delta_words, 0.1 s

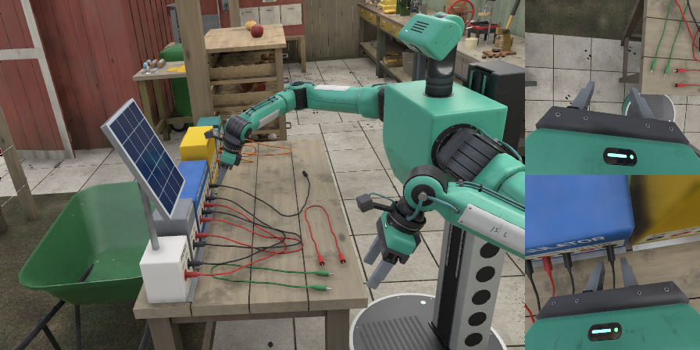R -205 685 1405, -42 91 0, 1 0 100, 30. L 179 577 715, -42 91 5, 13 0 99, 66. Base. Camera 1610, -3 44 90, 100 8 0

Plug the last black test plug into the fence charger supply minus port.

R right 39 up 15 near 1 tipaway 0 open 36 L right 0 tipaway 0 B500500500
